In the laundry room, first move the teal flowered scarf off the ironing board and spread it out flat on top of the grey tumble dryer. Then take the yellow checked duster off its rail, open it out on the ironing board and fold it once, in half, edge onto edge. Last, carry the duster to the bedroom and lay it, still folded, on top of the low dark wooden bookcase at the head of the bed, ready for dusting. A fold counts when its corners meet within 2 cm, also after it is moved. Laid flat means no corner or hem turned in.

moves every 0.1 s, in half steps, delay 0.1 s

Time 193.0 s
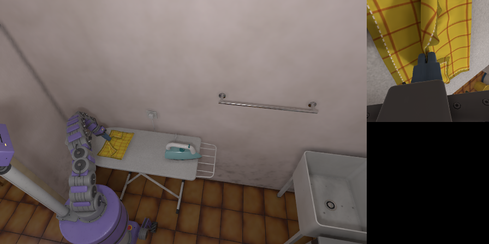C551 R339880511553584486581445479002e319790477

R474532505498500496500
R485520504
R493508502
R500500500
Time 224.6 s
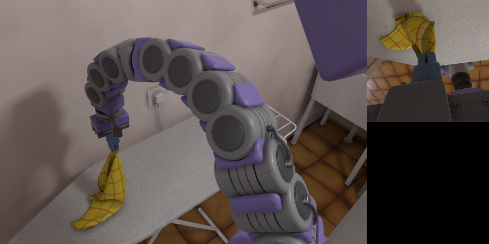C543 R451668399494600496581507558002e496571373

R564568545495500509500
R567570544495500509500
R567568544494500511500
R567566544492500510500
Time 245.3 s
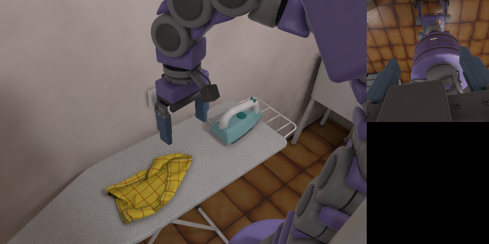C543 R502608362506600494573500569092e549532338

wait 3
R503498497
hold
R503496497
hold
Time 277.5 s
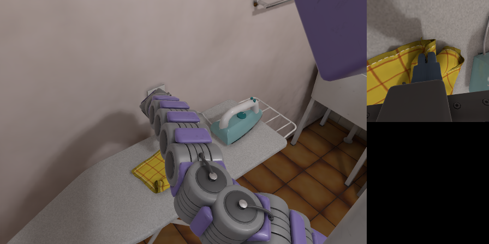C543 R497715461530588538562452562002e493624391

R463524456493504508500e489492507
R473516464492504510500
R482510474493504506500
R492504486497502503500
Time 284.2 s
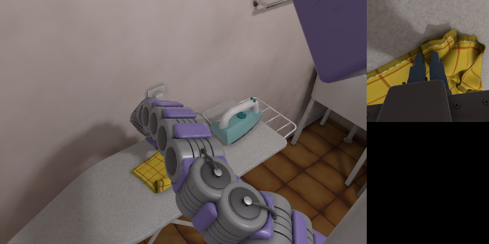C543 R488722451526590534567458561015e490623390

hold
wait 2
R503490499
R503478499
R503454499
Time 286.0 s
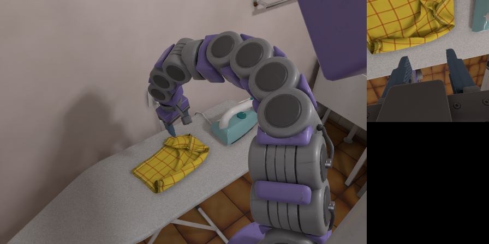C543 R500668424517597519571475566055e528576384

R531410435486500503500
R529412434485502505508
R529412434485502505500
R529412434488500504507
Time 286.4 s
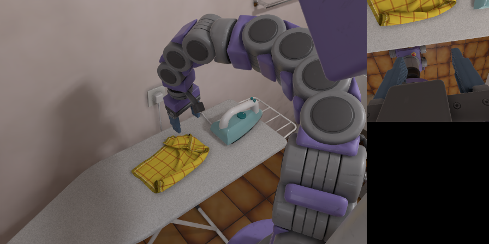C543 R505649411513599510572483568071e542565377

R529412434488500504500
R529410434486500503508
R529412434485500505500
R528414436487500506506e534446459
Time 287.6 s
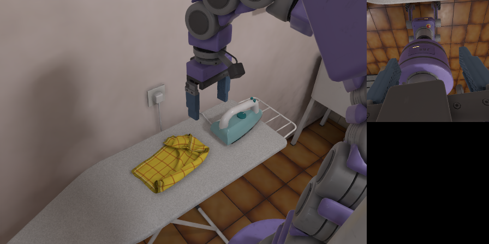C543 R517612385506600493573501569092e560540356

hold
hold
R499498497
R500498496
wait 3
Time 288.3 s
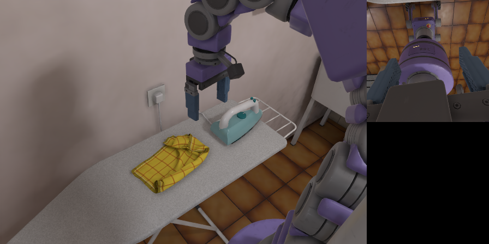C543 R517612384506600493573501569092e560540356

R495508502502500501500
R489522507502500501492
R475542514
R464558523502500501487
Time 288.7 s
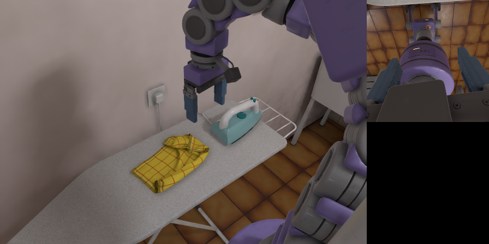C543 R515616386506600494573500569084e559541356

R458574527502498501500
R455582530503498503490
R453584527
R451586529503500503490
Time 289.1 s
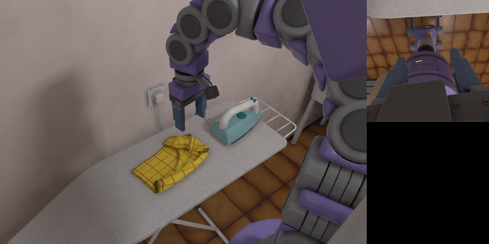C543 R505633392505600495572500569065e550547364

R450584530
R454584532503498503490
R452584531e447552540
R452584531503500503490e445556539
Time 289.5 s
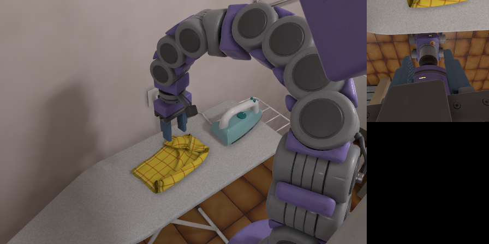C543 R495651399504600495571500570047e537556372

R452582531505500504500e442556536
R452584531506498502490
R452584531
R452586531503498503489
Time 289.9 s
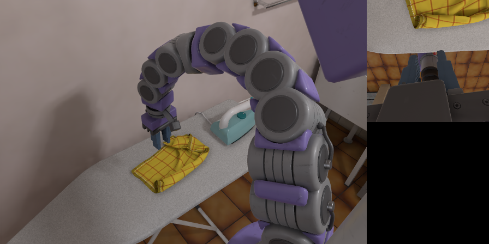C543 R484670405503600497571500570028e524568380

R450586530
R453584529503500503490
R452584531505500504500
R453584529505498504490
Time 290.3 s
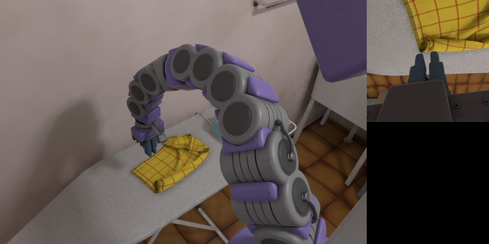C543 R474689412502600498571500571010e510583386

R456584526
R461580524
R474572518
R486566510
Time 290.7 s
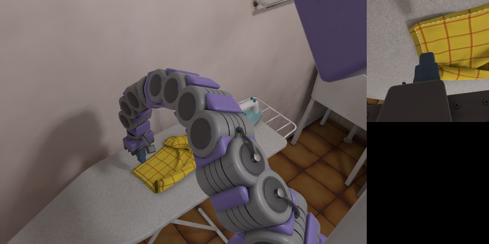C543 R465707418501600499570500571000e496599389

R494562504
R499558502
R502546501
R504530500
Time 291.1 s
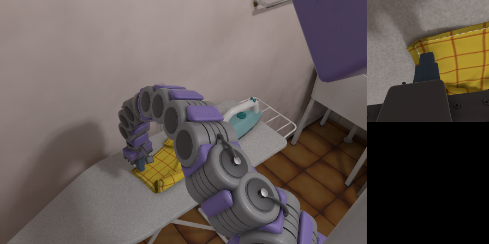C543 R463721419501600499570500571000e490611390

R503514499
hold
R502496501502500501500
hold
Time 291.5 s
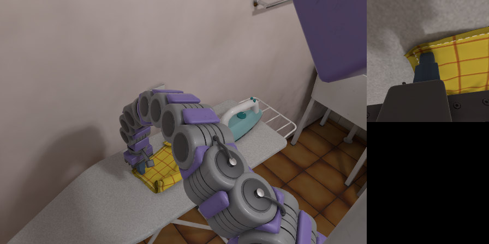C543 R463724419501600500570500571000e489615390

R503496499
hold
R503498499
hold
R503500499
hold
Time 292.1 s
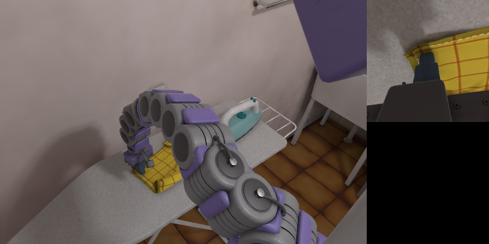C543 R463724419501600500570499571000e489615390

hold
R501498498
R493500497
R481500493499502502500
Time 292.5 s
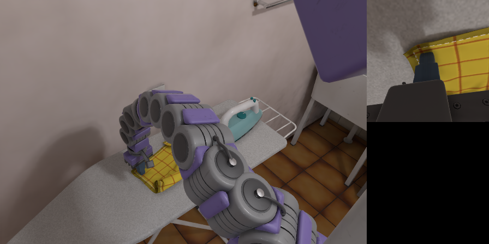C543 R463725419501600500570499571000e489615390

R464500489499506502500
R449500483500508500500
R441500480500508500500
R441500480499506502500
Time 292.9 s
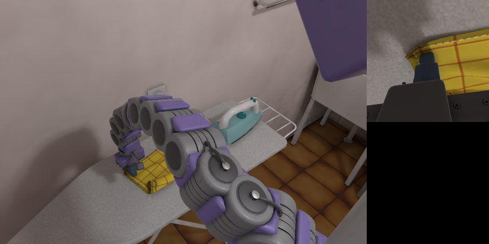C543 R454725416500600500573500568000e482616387

R442500483501508503500
R441500482502508501500
R441498482500508500500
R442498483499508502500
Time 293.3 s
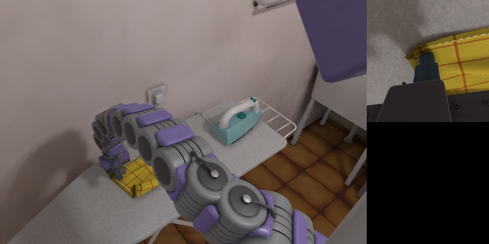C543 R441725413500600500577499564000e472620381

R445500482499508502500
R444498483501508503500
R458498486499506502500
R472498489499504502500
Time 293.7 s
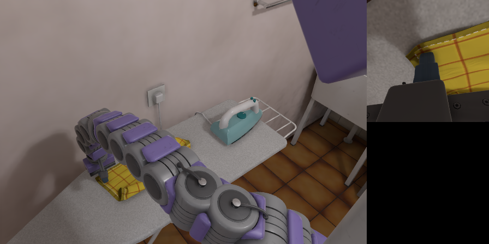C543 R429725409500600500581500559000e464625376

R486498497
hold
hold
R504500500
R503494499
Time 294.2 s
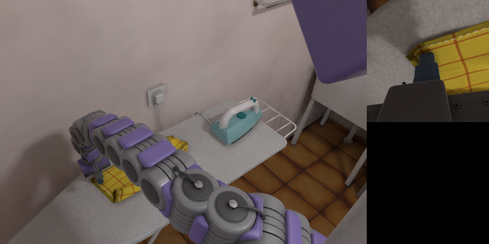C543 R426725408499600500581501558000e461626375

R503486499
R504472500
R507444498
R511418498500500500510
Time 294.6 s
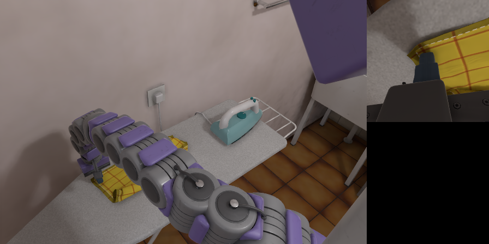C543 R426722408499600500581501558000e462624374

R527408491500500500509
R541404481499498497513
R555410472497496497500
R562412470499496497516
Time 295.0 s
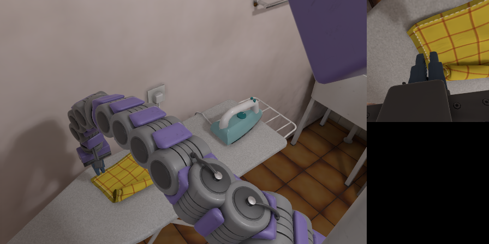C543 R430705406499600500581501559008e468606374

R565414469499498497500
R566414467497498497509
R566414467495496496500
R565414469497496497509
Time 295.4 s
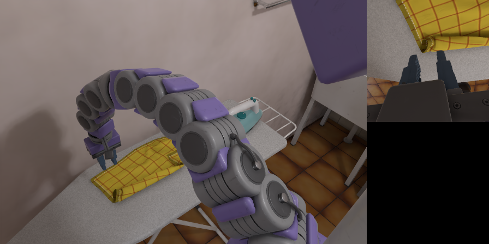C543 R443686399500600499579500561032e483586374

R566416467497498497500
R566414467497498497509
R566414467497496497500
R563416468497496497509e566444482
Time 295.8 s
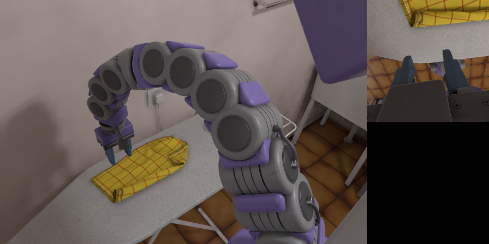C543 R456669392501600498578500563050e498569370

R564416466495498496500
R566414467495498496509
R565414469497496497500
R564414466497496497509
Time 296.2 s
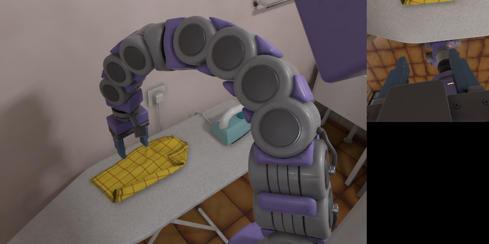C543 R469651385502600496576501565067e514557365

R564416466
R564416466497498497509
R566416467498496495500
R563416468497496497507
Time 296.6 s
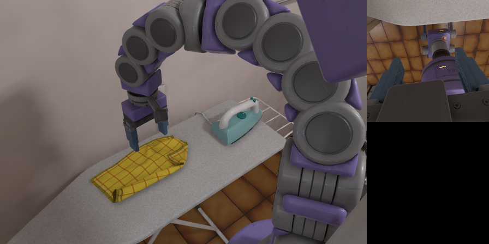C543 R482633378503600496575500566085e529546358

R561422469497496497500
R555430472497498497500e551476478
R540450479497498497500
R526468486
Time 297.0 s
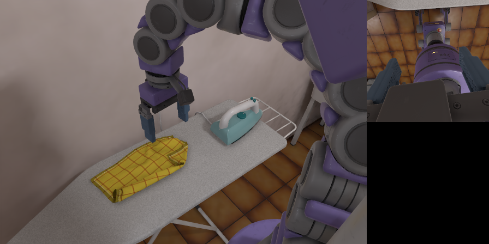C543 R494617372505600495573500568092e542538351

R513482494
hold
hold
hold
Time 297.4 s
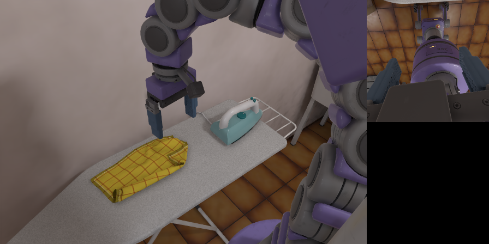C543 R497613370506600494572500569092e545537349

hold
hold
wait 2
R504508508500504500500
R502522518500508500495
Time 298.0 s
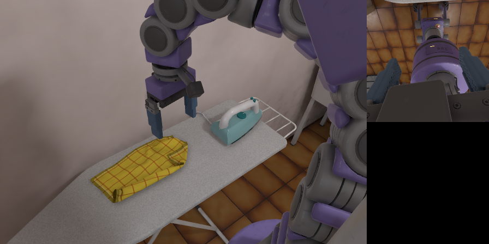C543 R497613370506600494573500569092e545537349

R502542535502512501500
R501560549502518501492
R501574560502522501500
R501582565504524501494
